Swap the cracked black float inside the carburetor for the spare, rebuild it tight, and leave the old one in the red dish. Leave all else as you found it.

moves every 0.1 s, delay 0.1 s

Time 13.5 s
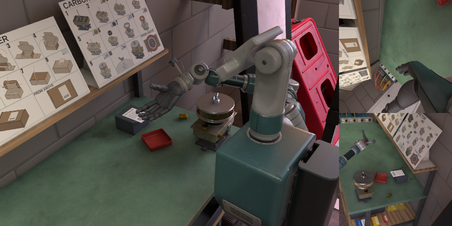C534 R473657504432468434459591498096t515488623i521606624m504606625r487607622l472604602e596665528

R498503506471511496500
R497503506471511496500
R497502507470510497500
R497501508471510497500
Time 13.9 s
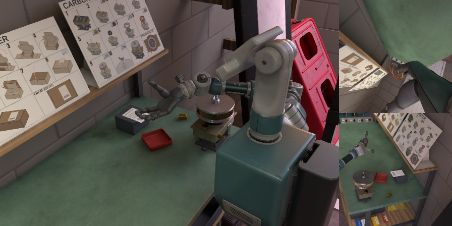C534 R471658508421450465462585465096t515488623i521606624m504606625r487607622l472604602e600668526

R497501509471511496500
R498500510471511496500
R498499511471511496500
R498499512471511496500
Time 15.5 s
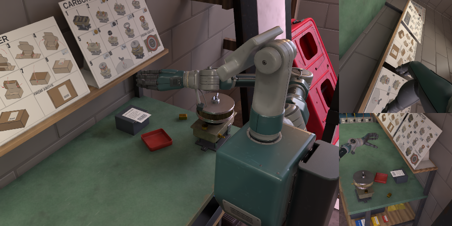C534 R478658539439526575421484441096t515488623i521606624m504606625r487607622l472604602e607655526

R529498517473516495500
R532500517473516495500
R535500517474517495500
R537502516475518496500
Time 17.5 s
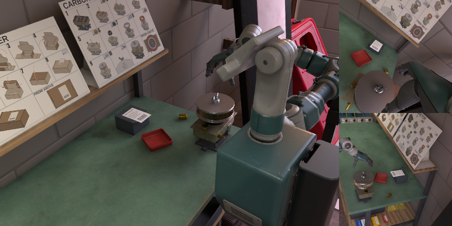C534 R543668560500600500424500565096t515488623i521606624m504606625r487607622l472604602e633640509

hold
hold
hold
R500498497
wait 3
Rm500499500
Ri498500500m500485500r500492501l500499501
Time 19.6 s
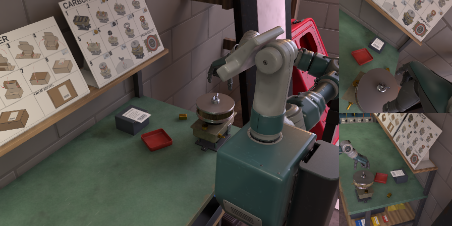C534 R543675560500600500424500565054t515499625i515593626m506543575r490540566l478539560e635639507

R500507498t500510500i500495500
Rt500505500i500495500
Rt500504500
Rt500513499i500485499m500500498r500501499l501500499
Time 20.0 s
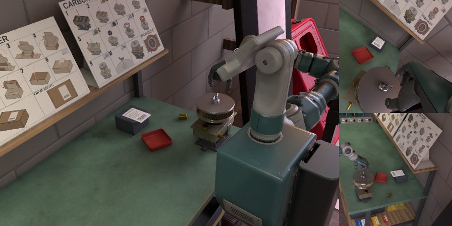C534 R543678560500600500424499565039t515510625i516584625m506543575r490540566l478539560e635638507

R500500498t500501500i500499500m500500499r500501500l501500500
R499506494
R498513490m500500501r500500501
R497516489
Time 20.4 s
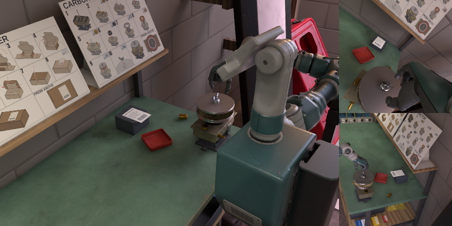C534 R543680558500600500424500565035t515513625i515581625m506543574r490541566l479539560e635638506

R498516491
R499515495
R499513496
R500508492
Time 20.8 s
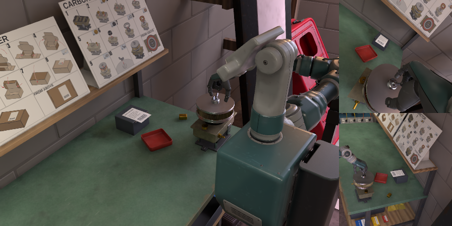C534 R542687556500600500424500565036t515511625i515582625m506543574r490540566l479539560e636637506

R502502486
R506499485
R510499487
R513499491i500497500
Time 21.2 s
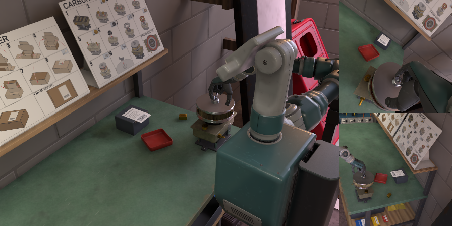C534 R544688551499600500424499566038t515511625i515586625m506543574r490540566l479539560e638636503

R515499495i500495500e509496487
R515499501e507500490
R514499507i499495500e506499492
R510500511i499496500
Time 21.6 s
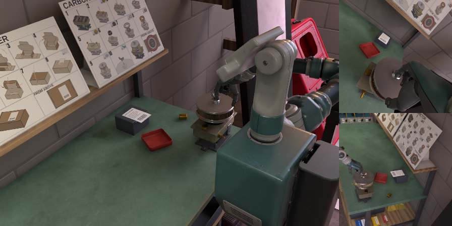C534 R550688551499600500424499565037t515511625i516583625m506543574r490540566l479539560e642634498

R505500513500500499500i499497500
R499499515
R494499514i499501500
R490500510i499503500
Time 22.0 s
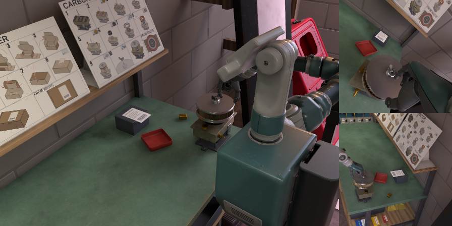C534 R551688557500600500424500565034t515511625i515577625m506543574r490540566l479539560e641634499

R486500506i499505500
R484500501i499506500
R483500496i499507500
R485500490i500506500
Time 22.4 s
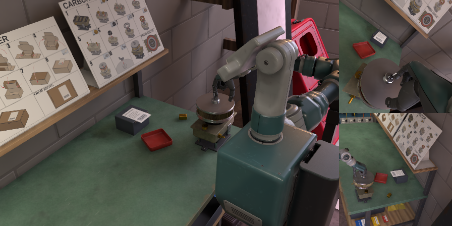C534 R546688559500600500424500566035t515511625i514580625m506543574r490540566l479539560e638637504

R488499486
R494499483i501503500
R499499482
R505499483i502498500
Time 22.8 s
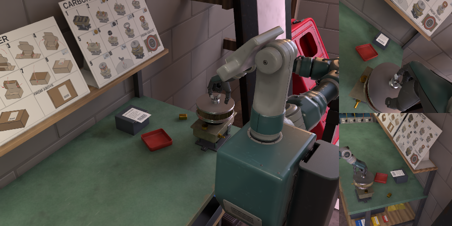C534 R543688554500600500425500566039t515511625i513587625m506543574r490540566l479539560e636637505

R510499486i502496500
R513499490i502494500
R515500495i501493500
R515500502i501492500
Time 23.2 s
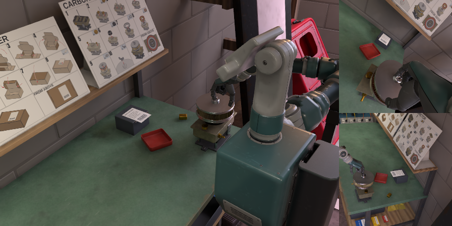C534 R546688550500600500424500565039t515511625i516587625m506543574r490540566l479539560e640634501

R514499507i500492500
R511499511
R506499513
R499500515i499499500
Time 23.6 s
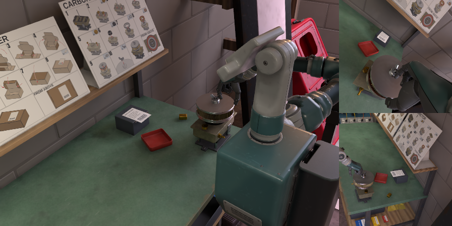C534 R552688553500600500424500565035t515511625i517579625m506543574r490540566l479539560e642633497

R494500514i498501500
R489500510i498503500
R486500506i498505501
R484500502i499506501
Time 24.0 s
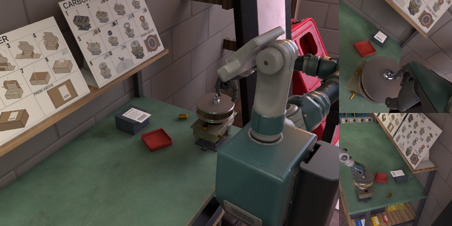C534 R549688559500600500424500565034t515511625i515576625m506543574r490540566l479539560e639635501

R483500496i499507500
R485500490i500506500
R488499486
R493499483i501503500
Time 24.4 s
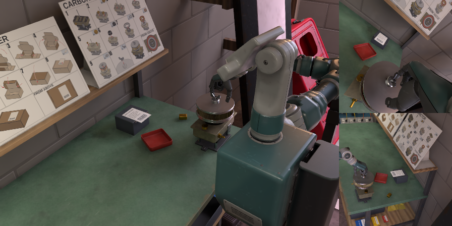C534 R544688557500600500425500566037t515511625i513583626m506543574r490540566l479539560e636637505

R499500481
R505500483i502499500
R509499486i502496500e510497488
R507499491i502494500
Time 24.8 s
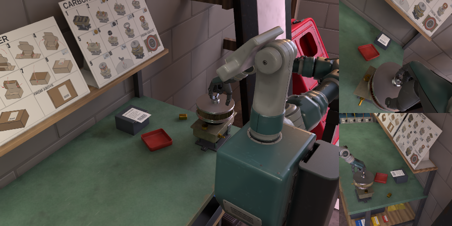C534 R544688551500600500424500565040t515511625i514589625m506543574r490540566l479539560e638636503

Ri502493500
Ri501493500
Ri500493500
Ri500493500
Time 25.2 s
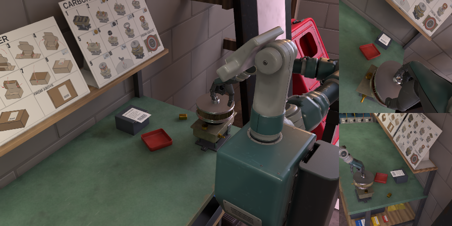C534 R545688550500600500424500565038t515511625i516585625m506543574r490540566l479539560e639635501

R503499498
R509499497i500495500
R514499498i499496500
R515499503
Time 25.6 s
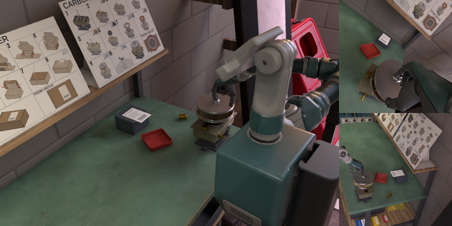C534 R547688550500600500424500565036t515511625i516581625m506543574r490540566l479539560e640635500

R513500508
R508500512
R503500514i499500500
R497499514i498502500
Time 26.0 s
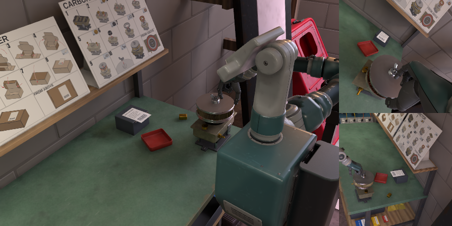C534 R552688554500600500424500565034t515511625i516578625m506543574r490540566l479539560e642633497

R493500513
R488500510i498504500
R485500505i499505500
R483500499i500506500
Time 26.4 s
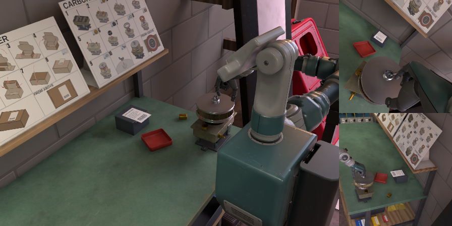C534 R549688559500600500424500565034t515511625i514578625m506543574r490540566l479539560e639635502

R484500494i500506499
R486500488i501506499
R490499485
R495499483
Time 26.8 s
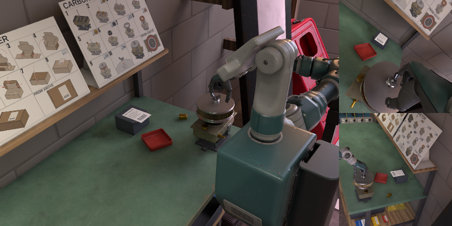C534 R543688557500600500425500566038t515511625i514584624m506543574r490540566l479539560e636637505

R500499482
R506499483i502497501
R512499487i502495501
R515499492i502494501
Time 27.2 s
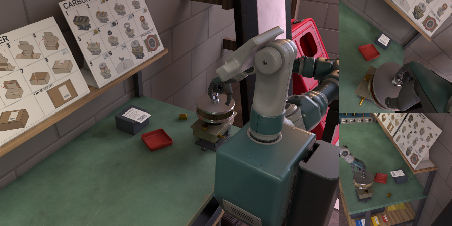C534 R544688551500600500424500565040t515511625i515589625m506543574r490540566l479539560e638636503

R515500498i501492501
R515500504i500492501
R513500508i499493500
R509499512
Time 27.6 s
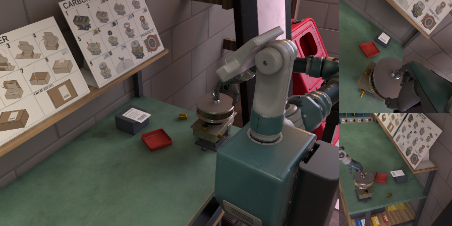C534 R550688551500600500424500565037t515511625i517582626m506543574r490540566l479539560e642633498

R504499514
R498500515i498500500
R493500513i498502500
R488500510i498503500
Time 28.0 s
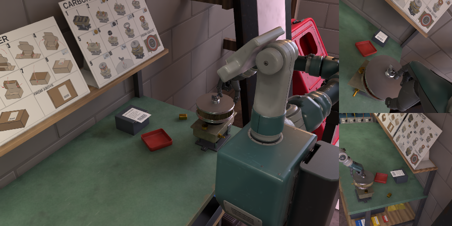C534 R551687557500600500424500565034t515511625i516577625m506543574r490540566l479539560e641633499

R484500505i499505500
R483501500i499506500
R484501494i500507500
R486500489i500506500
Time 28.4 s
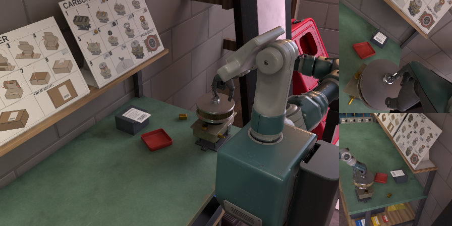C534 R546688559500600500424500566035t515511625i514580625m506543574r490540566l479539560e637636504

R490499485
R495499482
R500499482i502500500
R506499483i503498500e509496489
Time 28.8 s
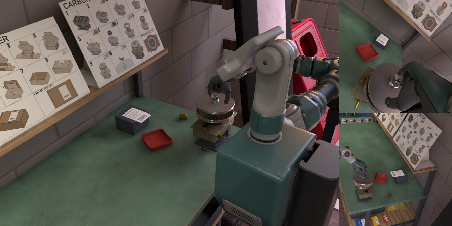C534 R542688554500600500424500565039t515511625i513587625m506543574r490540566l479539560e636637505

R508498488i503496500e508498490
R502497496i502494500
R496492502500499500500i500496500
R495484503500496500500i499498500
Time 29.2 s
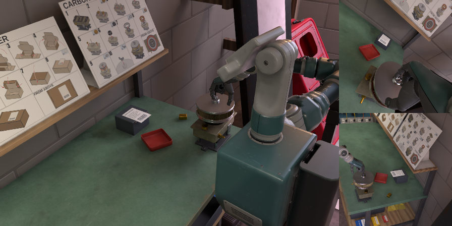C534 R544687551500600500424500565037t515511625i516583625m506543574r490540566l479539560e639636502

R496480505500490500500
R496484508500480500500i499500500
R495491512500471500500
R495496515500467500500
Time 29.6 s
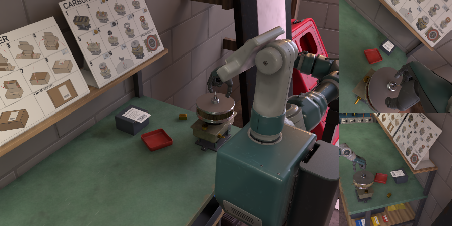C534 R542680554500600500412500547037t515511625i515582625m506543574r490540566l479539560e637637505

R494498514501467500500
R494499511501472500500
R496499506501480500500
R499499502
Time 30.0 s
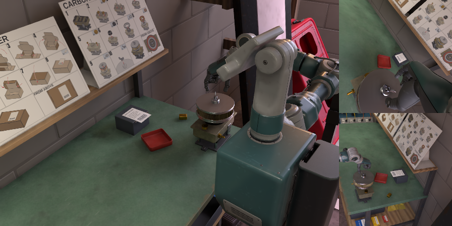C534 R540680560500600500400500504037t515511625i515582625m506543574r490540566l479539560e629642513

R501499499500498500500
hold
hold
R499499499i500501500
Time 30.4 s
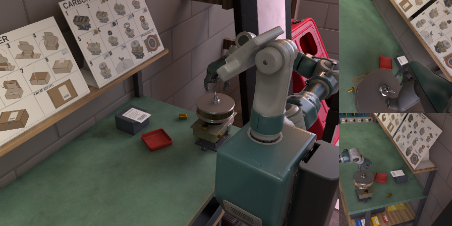C534 R540679561499600500400499500037t515511625i515582625m506543574r490540566l479539560e628643514

Rt500496500i502506501m499500508
Rt500488501i504514501m499506528
Rt500481499i506518499m499532545
Rt500482498i506516498m501556540
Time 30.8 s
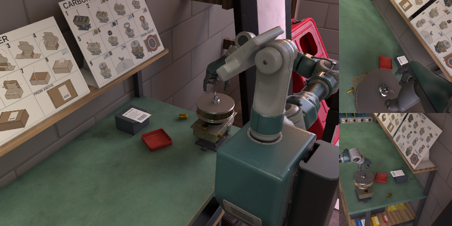C534 R539679561500600500400500500051t515503625i518593626m504545594r490540566l479539560e627643514

Rt500488498m502550521
Ri503504500m500533504
Rm500514500
Ri501500500m500507499
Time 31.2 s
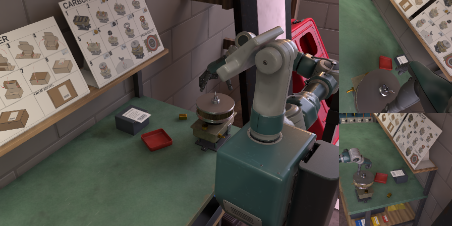C534 R540679561500600500400500500096t515488623i524606624m507602626r490540566l479539560e627643514

R500500498t500504501i500494501m500494500
R500501498t500510502i500489501m500489500
R501502498t500514501i500490500m500488500
R501503499500501499500t500513501m500489500
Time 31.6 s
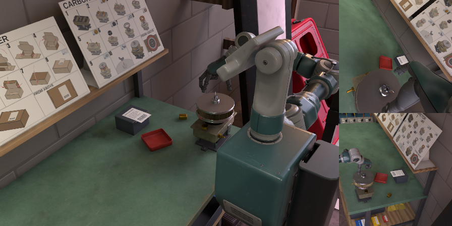C534 R540680561499600500400499500086t515495625i524595627m506597626r490540566l479539560e627643514

R500503499t500510500i500494499m500488500
R499503498500501500500t500510500i500490500m500488500
R500502498t500510500i500489500m500488500
R501502498t500509500i500489500m500488500
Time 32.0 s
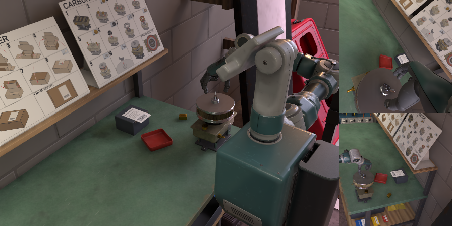C534 R540681561500600500400500501059t515509625i524584626m506582626r490540566l479539560e627643514

R500502498501501500500t500509500i500489500m500495500
R500503499t500509500i500495500m500494500
R500503499500501500500t500503500i500494500
R500502499t500504500
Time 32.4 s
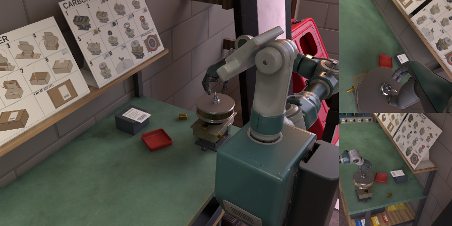C534 R540683561500600500400500502038t515520625i524574626m506573626r490540566l479539560e628643514

R501502498500501500500t500509498i500493499m500496499r500500499l500500499
R501503498t500503500i500499500m500499500r500499500l500500499
R500503498i500501500r500499500l500500501
R500502499t500497500r500500501l500500501
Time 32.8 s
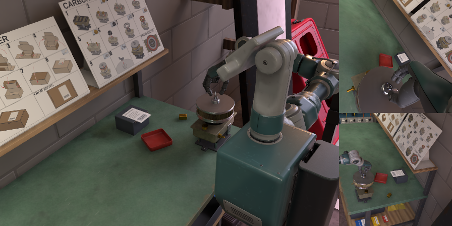C534 R540684561500600500400500503029t515525624i524569625m506569625r490540566l479539559e628643513

R500502499500501500500m500501500
R500502498r500501500
R500502498
R500502498
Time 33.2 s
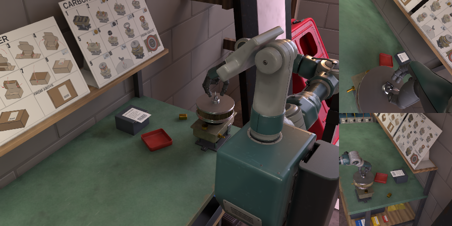C534 R540686561500600500400500504032t515523624i524570626m506570625r490540566l479539560e628643513

R500503499
R500503499
R500502498
R500502498
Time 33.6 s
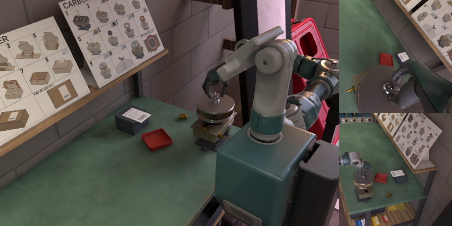C534 R540687561500600500400500504032t515523624i524570626m506570625r490540566l479539560e629643513

R500502498
hold
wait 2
Rt500504500i500495500m500495500
Ri500494500
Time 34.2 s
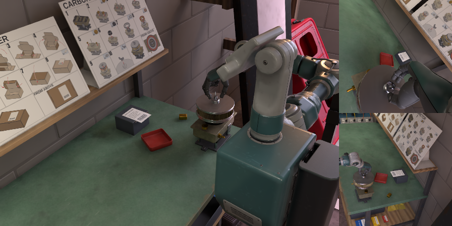C534 R540688561500600500400500504032t515523624i524570626m506570625r490540566l479539560e629643513

Ri500494500m500495500
Rt500503501i500494500m500495500
Rt500503501i500494500m500495500
Rt500504500i500494500m500495500
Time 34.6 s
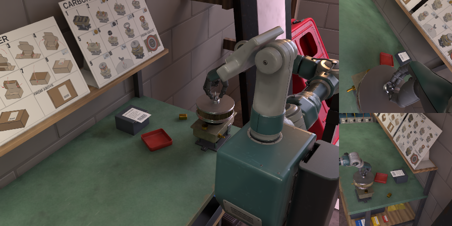C534 R540688561500600500400500504022t515527624i524563626m506564626r490540566l479539560e629643513

Rt500506500i500494500m500494500
Rt500506500i500494500m500494500
Rt500505500i500499500m500494500
Rt500502499i499498499m500499499
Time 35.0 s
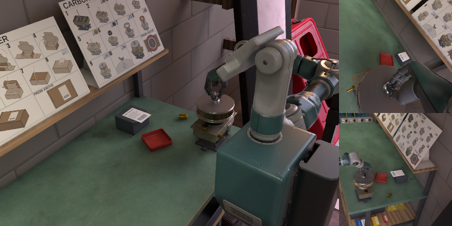C534 R540688561500600500400500504010t515533625i524557626m506557626r490540566l479539560e629643513

Rt500507498i499494498m500497498r500500499l500500499
Rt501512496i498491497m499495497r500500497l501500497
R501499498500497500500t501513496m499493497
R501499498500490500500t501511496m500494497r500500497l501501497
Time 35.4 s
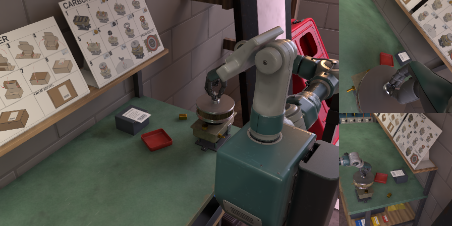C534 R540688561500600500400500504007t515534625i524556626m506557626r490540565l479539559e629643513

R500499499501484500500m500494497r500500497l501500497
R500498499501482500500t501511496m500493497r500500497l500500498
R501497498500482500500t500510498i499493498m499495498r500500497l500500498
R501496498500484499500t501511497i499492497m499494497r500500497l500500498
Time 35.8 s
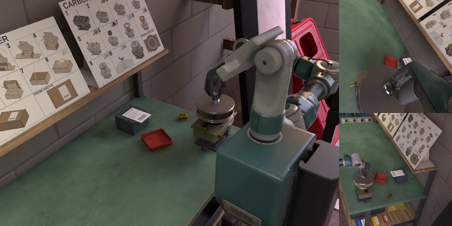C534 R540688561500600500401500484007t515535624i524556626m506556625r490540561l479539555e626644516

R500495499500487499500t501512496m500493497l500501498
R500494499500490500500r500501498l500501498
R500494498500493500500t501510497i498494498m500494497r500501498l500501498
R500494497i498495498
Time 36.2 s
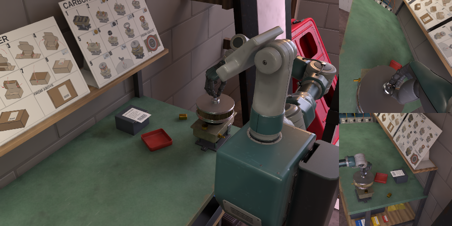C534 R540686561500600500407500464006t515534624i525554626m507556625r490540558l479540553e621646519

R500495498r499501499l500501499
Rm499495498
hold
Rr500502499
